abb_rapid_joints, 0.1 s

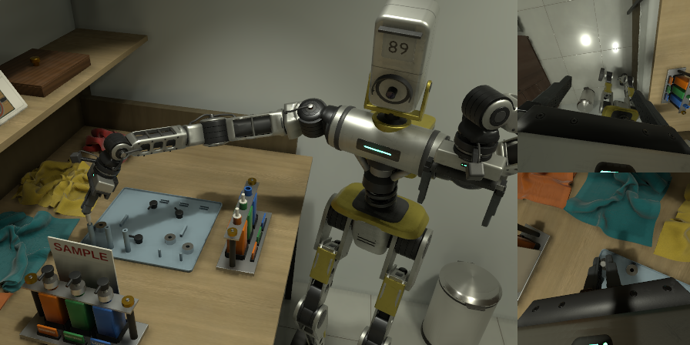R joints 60 61 -39 45 -123 65 11, 543 -666 146, 44 -29 -85, -55 -83 0, 9. L joints 155 43 -122 93 -46 104 -137, 369 236 443, 0 0 -100, 0 -100 0, 110. Torso joints 430. Base. Camera 1176 293 977, -71 -44 -55, -54 84 4
T_ROB_R: MoveAbsJ [60.4,60.6,-39.4,45.3,-123.3,65.2,11.4], vmax, fine, tool0;
T_ROB_R: g_MoveTo 8.8;
T_ROB_L: MoveAbsJ [154.7,43.0,-122.4,93.5,-45.5,104.4,-137.2], vmax, fine, tool0;
T_ROB_L: g_MoveTo 110.0;
Set_torso [429.8];
Set_base [0.0,0.0,0.0];

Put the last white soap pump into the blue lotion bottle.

T_ROB_R: MoveAbsJ [60.8,60.7,-39.5,45.5,-123.4,65.6,11.4], vmax, fine, tool0;
T_ROB_R: g_MoveTo 7.5;
